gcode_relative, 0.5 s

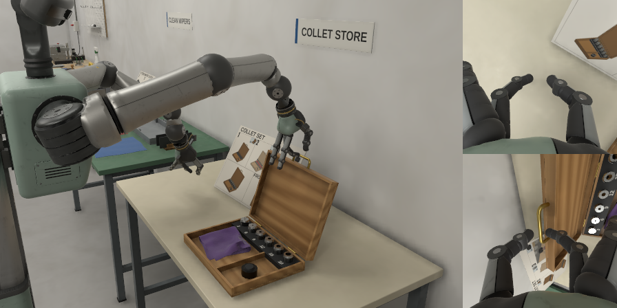R 790 -106 328, 40 -1 -91, -91 -1 -40, 19, tips 0 -20 144, 23 103 129, 0 17 146, -23 103 129. L 624 396 111, 40 24 -88, 51 -86 0, 22, tips 0 21 145, 23 -102 129, 0 -19 146, -23 -103 129. Base. Camera -37 -1144 788, 45 83 -34, 88 -48 -1

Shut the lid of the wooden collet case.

T1 G91 G1 X8.0 Y1.0 Z-19.4 A0.0 B0.0 C0.0 S11.1
T1 M100 (thumb) 0.0 3.7 0.7
T1 M100 (index) 0.0 -0.2 -0.2
T1 M100 (middle) 0.0 -4.1 0.8
T1 M100 (ring) 0.0 0.9 -0.8
